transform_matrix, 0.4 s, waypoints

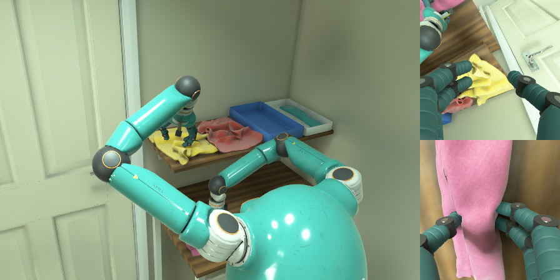R 394 -9 28, 2 1 -100, 100 -9 2, 38, tips 0 -43 145, 12 14 146, -12 11 148. L 410 152 487, 44 -8 -89, 55 81 20, 45, tips 0 32 145, 12 -30 147, -12 -31 147. Base. Camera -599 680 1069, 74 -49 -46, -53 -85 4
right matrix: 0.088 0.996 0.018 0.394 0.996 -0.088 0.007 -0.009 0.008 0.017 -1.000 0.028; gripper: 0.038; thumb: 0.000 -0.043 0.145; index: 0.012 0.014 0.146; middle: -0.012 0.011 0.148
left matrix: -0.709 0.551 0.441 0.410 0.582 0.810 -0.076 0.152 -0.399 0.203 -0.894 0.487; gripper: 0.045; thumb: 0.000 0.032 0.145; index: 0.012 -0.030 0.147; middle: -0.012 -0.031 0.147
base: 0.000 0.000 0.000

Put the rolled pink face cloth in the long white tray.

right matrix: 0.089 0.996 0.015 0.394 0.996 -0.089 0.006 -0.009 0.007 0.015 -1.000 0.042; gripper: 0.024; thumb: 0.000 -0.028 0.144; index: 0.012 0.006 0.143; middle: -0.012 -0.004 0.142
left matrix: -0.709 0.551 0.439 0.410 0.582 0.810 -0.076 0.152 -0.397 0.202 -0.895 0.485; thumb: 0.000 0.031 0.145; middle: -0.012 -0.030 0.147
